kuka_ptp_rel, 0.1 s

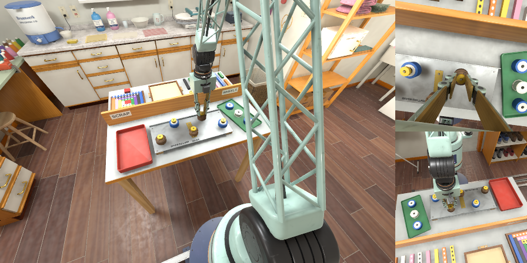R joints 6 36 116 0 29 -6, 706 -75 78, 0 0 -100, 0 -100 0, 30. Torso joints 143. Camera 53 184 707, 61 -22 -76, -33 -94 0

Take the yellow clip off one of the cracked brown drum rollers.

PTP_REL {A1 0.00, A2 -0.70, A3 -0.06, A4 0.01, A5 0.70, A6 -0.01}
GRIP(19.1)
